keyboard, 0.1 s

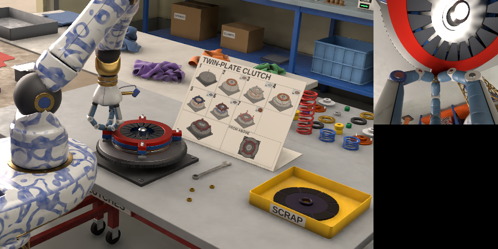R -207 718 1707, 0 100 -1, -17 -1 -99, 10, tips 0 -13 132, 11 6 132, -12 7 133. Base. Camera 822, 2 37 93, 100 -6 0

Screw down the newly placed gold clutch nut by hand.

> e6 x10
